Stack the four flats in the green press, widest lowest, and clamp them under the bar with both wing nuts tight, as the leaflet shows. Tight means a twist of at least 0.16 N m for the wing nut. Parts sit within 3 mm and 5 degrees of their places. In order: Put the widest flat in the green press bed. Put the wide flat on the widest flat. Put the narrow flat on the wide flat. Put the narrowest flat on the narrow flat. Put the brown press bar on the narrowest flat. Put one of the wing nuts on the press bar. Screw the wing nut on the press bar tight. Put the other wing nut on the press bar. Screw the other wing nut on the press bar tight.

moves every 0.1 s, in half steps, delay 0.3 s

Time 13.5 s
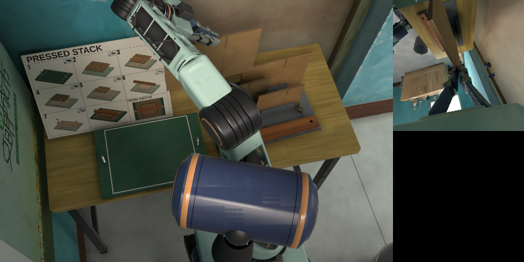C563 R504744440564573524472492596004e512690354

R409560435519504507500
R417566432524504508500
R430572429528504509500
R442584425534502510500
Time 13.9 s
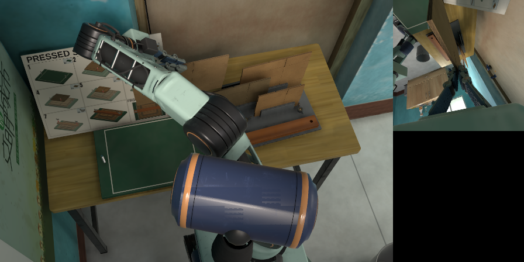C563 R483756427563572530476481595004e505692350

R456588427541502511500
R475592427545502510500e465514449
R489598427547502512500e456522445
R498600429549500512500e443534443
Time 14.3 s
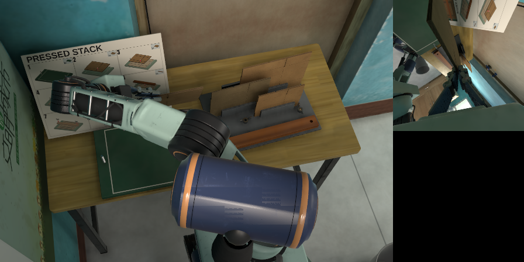C563 R467772411560567544480459589004e498694344

R503602435549500514500e430552439
R504596444545502512500
R504590455541502511500
R504590465538500509500
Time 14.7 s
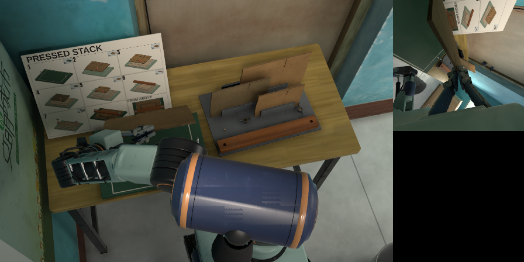C563 R463793396556551566484429568004e488699332

R503590471536500510500
R502586477534500510500
R503578481530500509500
R504558487519500507500
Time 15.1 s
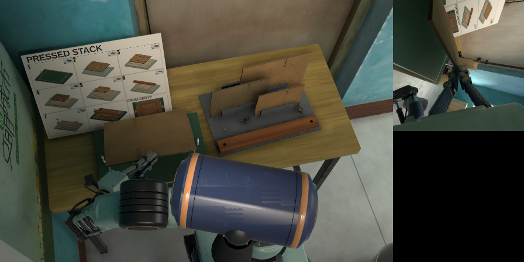C563 R464811386553533578490411545004e471717319

R503536493511500504500
R502518498507500503500
hold
hold
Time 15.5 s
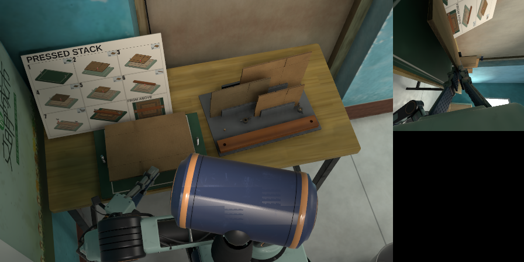C563 R465829382552516584495402521004e460738310

hold
R500506498
R501514496
R501516496
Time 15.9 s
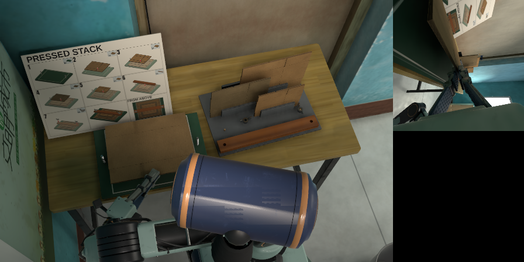C563 R465832381551513585497402517004e459742309

R501516496
R502514498
R500510500
hold
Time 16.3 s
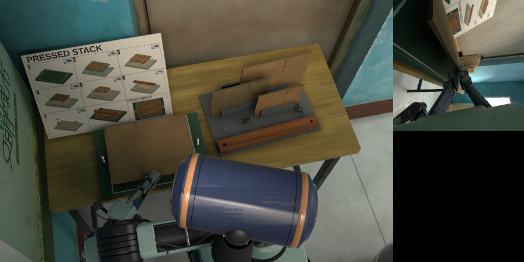C563 R465834380552513585497402517004e458744308

R500502500498498498500
hold
hold
hold
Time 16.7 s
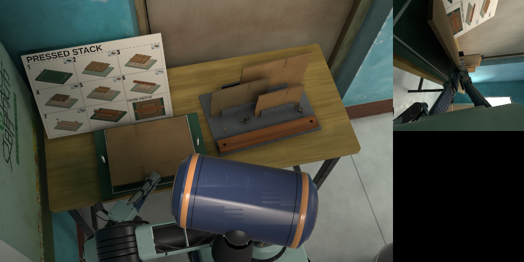C563 R465837380552513585497401517004e458746308

R500500500500500498524
hold
hold
hold
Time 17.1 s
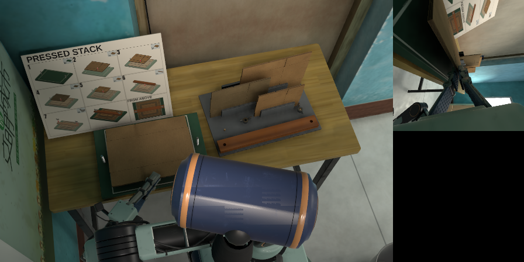C563 R465837380551513585497402517005e458745308

R500500500498500500500
R500500500487500498500
R498500502475500494500
R499500506462500493500
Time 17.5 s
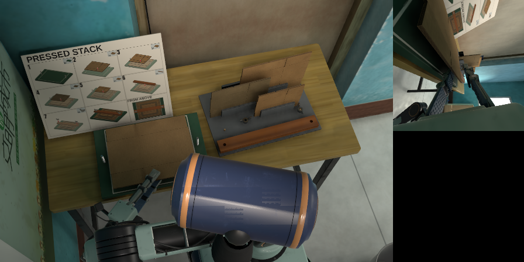C563 R465837380551513585496402517030e458746308

R499502506456500492500
R500502498460500491500
R502500489466500492500
R503502483468502493500
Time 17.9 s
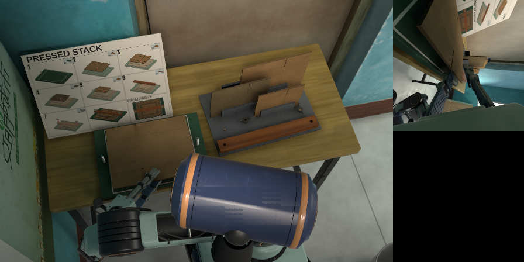C563 R465837381552529581492408538030e459737314

R506498479470502493500
R505478481470500493500
R506450487470500493500
R520424511468500493500
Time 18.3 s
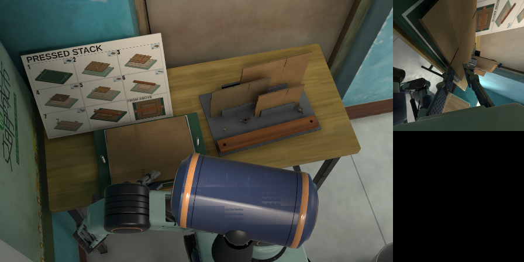C563 R466837378554545571487421560030e463726323

R535410538468500491500
R549410558470500493500
R555416569474500492500
R558420577476498492500
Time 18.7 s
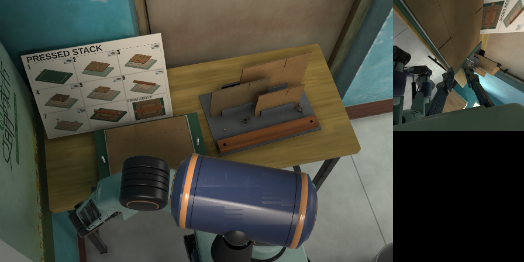C563 R469825378556558559483438577030e473712331

R560426577478498492500
R565432580479498494500
R572440583479498494500
R574452584481498493500
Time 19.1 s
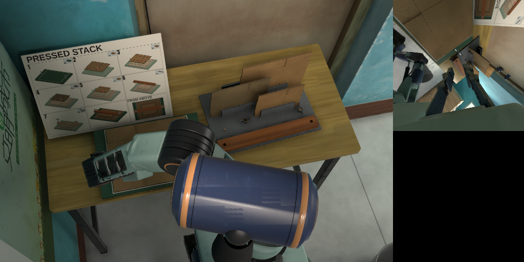C563 R480807394558566548479455587030e493696342

R579458588482498493500
R583466587482496493500
R585474586483496495500
R585480586485498495500
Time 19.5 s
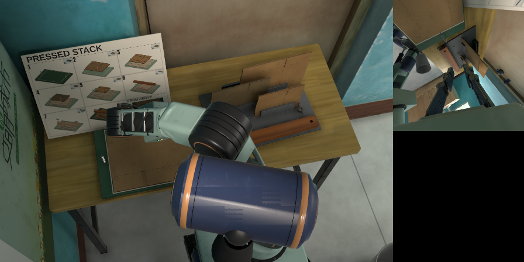C563 R496795412560571537477471593030e509690347

R587484588487498494500
R587488588487498496500
R587488590487498496500e499512539
R589490588489496496500
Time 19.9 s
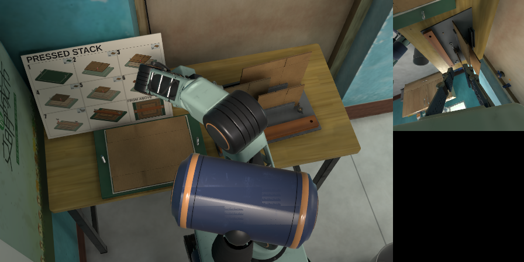C563 R512790428562573530475483595030e515688352

R586494584489496496500
R591498579491498496500
R591504575493498497500
R584508560
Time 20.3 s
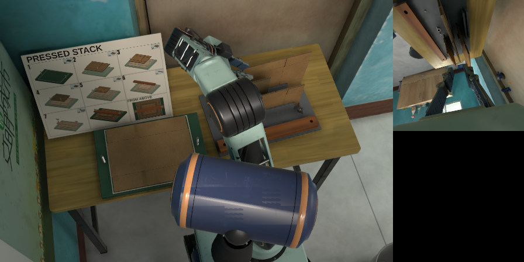C563 R534787449564574522473495596030e516691361

R573512544500498500500
R550512530
R528508519
R512504508
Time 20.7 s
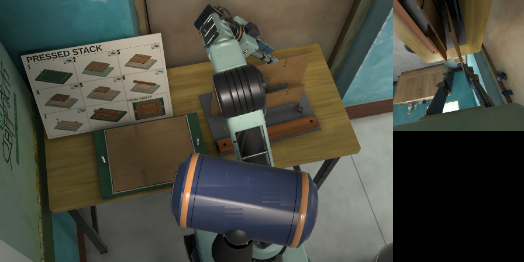C563 R553788464565574518473500596030e518696373

R502502502
hold
hold
hold
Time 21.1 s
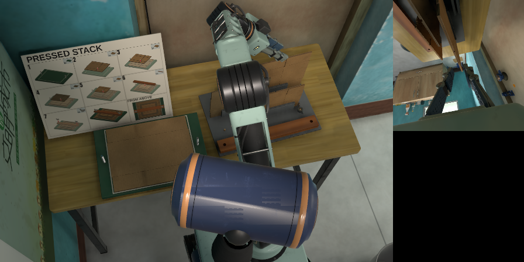C563 R559789467565574519472500596030e520697376

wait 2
R500516502
R500534502
R500546502500498498500
R500548502
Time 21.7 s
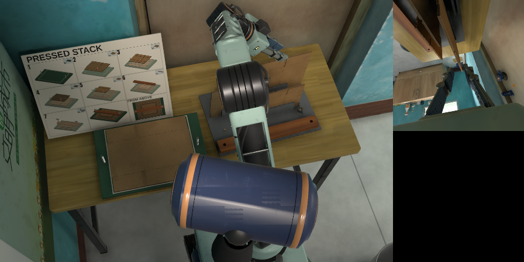C563 R559789467565574519472500596030e520697376

R500538500
R500524500
R500512500
hold
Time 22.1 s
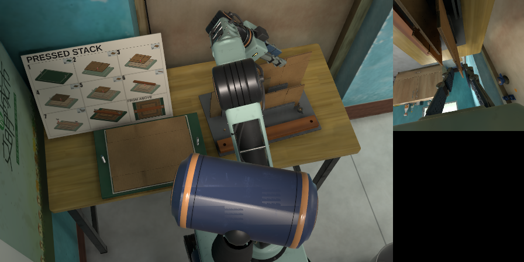C563 R559798468565573520471500596030e518700380

hold
hold
R500500500500500500470
hold
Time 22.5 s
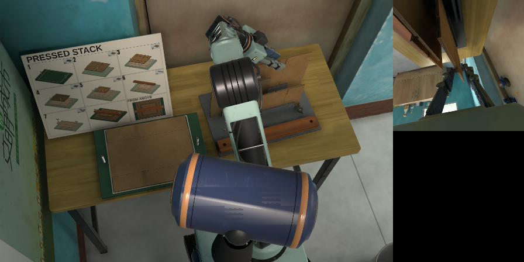C563 R559802468565573520471500596030e517701381

hold
hold
hold
hold
hold
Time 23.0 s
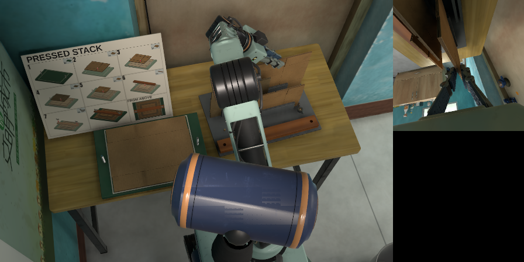C563 R559802468565573520471500596009e517701381

hold
R500486500
R500464500
R500432498502500502500
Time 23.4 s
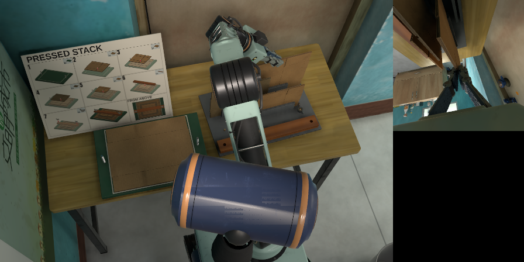C563 R559802468565573520471500596004e517701381

R503404493504502501500
R504386487507500503500
R505376483511500502500
R502376477511500502500
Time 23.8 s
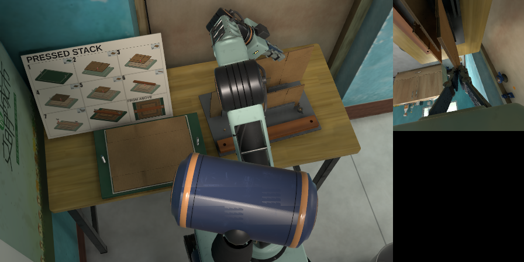C563 R559791467565574520471499596004e519698378

R496380476511502502500
R472402468
R433440455498500498500
R403478446491500496500
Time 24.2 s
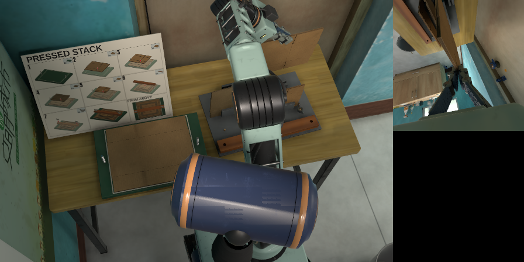C563 R560764463563573526471491595004e526689363

R389502445489502496500
R387518445491502497500
R389526445496502499500
R388530443500504500500
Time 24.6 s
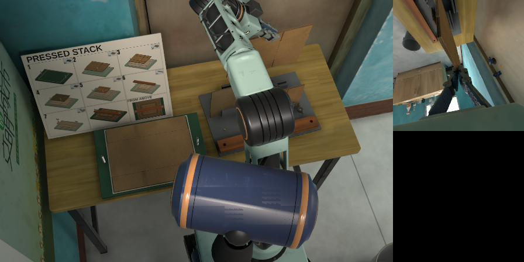C563 R544753453563573525471493595004e528686354

R386534443504504501500
R387536445509504503500
R389536445511504504500e460508491
R391536444511504506500
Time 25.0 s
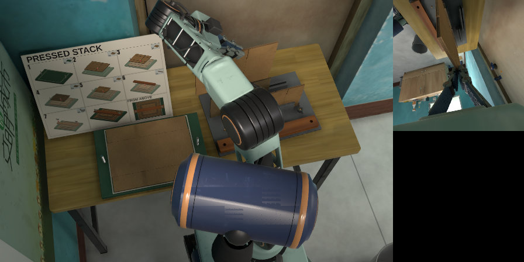C563 R521758441564573523473494596004e523687353

R391538444513504506500
R393540446515504503500
R396542443515502503500
R402548438519502507500
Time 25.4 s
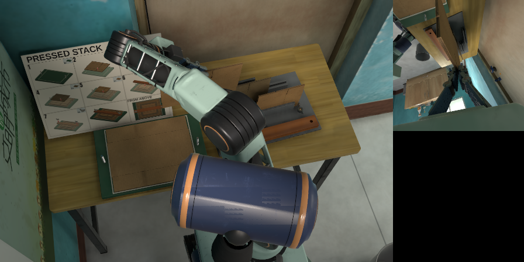C563 R497766429563572528475485596004e514689352

R411558435528502509500
R425570430534502510500
R444580427543502511500
R464590425549502514500
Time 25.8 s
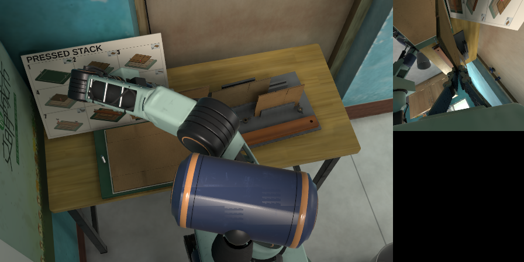C563 R475775416561570537478470593004e503693351

R483596430555500514500
R497598436555500514500
R502598441553500513500e415568434
R501594451549500512500
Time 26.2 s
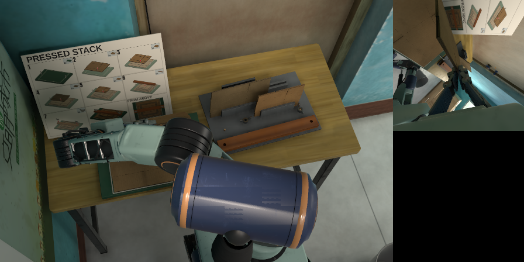C563 R464793401557558558483439577004e492697343

R503592461545500512500
R503590471541500511500
R502582479534500510500
R503568485528500509500
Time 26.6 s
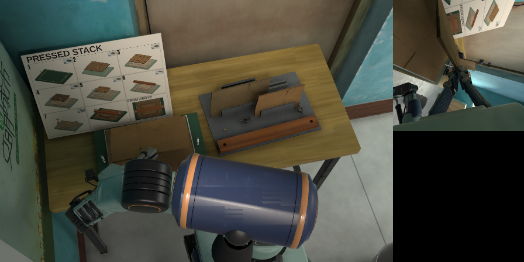C563 R464815389552535578488413547004e474712329

R503548491519500507500
R501526496509500505500
R500510498502500502500
hold
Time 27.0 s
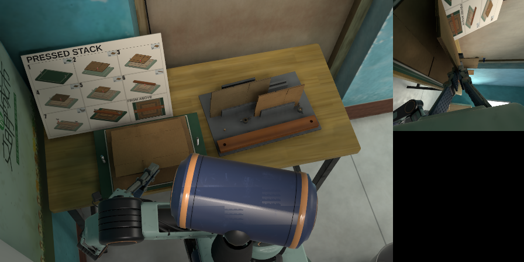C563 R465830385551519584494404526004e460735319

hold
hold
R502502502
R502506502
R502506502
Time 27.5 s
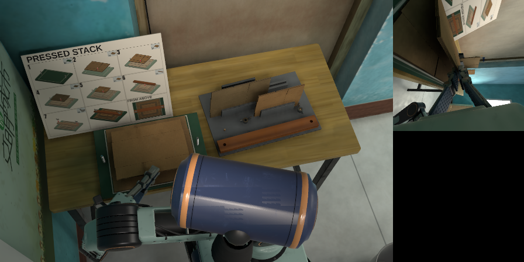C563 R465833384551516585495402522004e458739317

hold
hold
R500500500500500500524
hold
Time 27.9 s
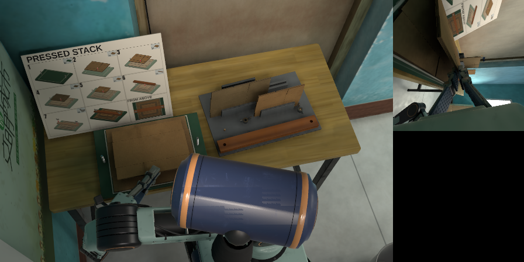C563 R465834384551516585496402521004e458740317

hold
hold
hold
hold
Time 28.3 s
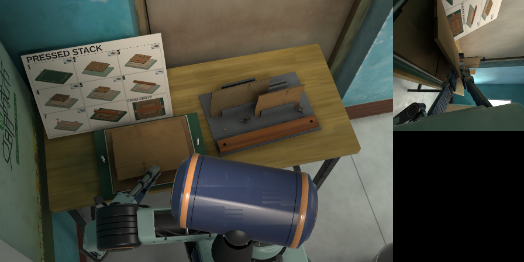C563 R465834384551516585496402521018e458740317

R500500500498500498500
R498500502487500496500
R499502504477500494500
R499502504464500494500
R500502502458500491500
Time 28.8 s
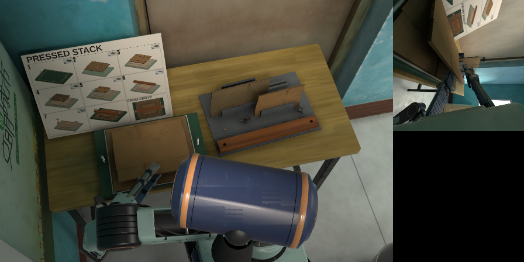C563 R465834384551516585495403522030e458740317

R501500496460500491500
R502502487466500494500
R504502479471500495500
R506496477472500493500
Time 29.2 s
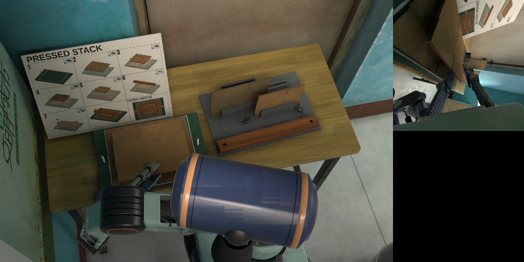C563 R465835385552534579490411544030e461730325

R507468482470502493500
R509436494466502494500
R520414523464500492500
R536412553464498490500
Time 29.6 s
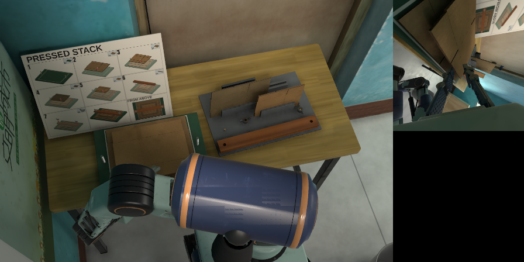C563 R466834381553548569486424564030e466721332

R548416573464498492500
R553422580466496492500
R558432585468496491500
R562442586470496493500
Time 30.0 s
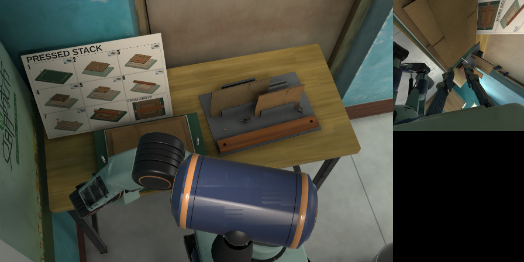C563 R470818386556562555482444581030e482704342

R569452589472496493500
R575462590474496492500
R577472592477496494500
R579478591479496494500
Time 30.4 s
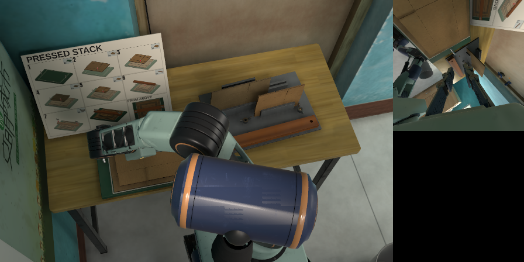C563 R482803404558571540477467592030e501694350

R581482591479496494500
R583488589481498495500
R590494585485498497500
R591500577489496496500
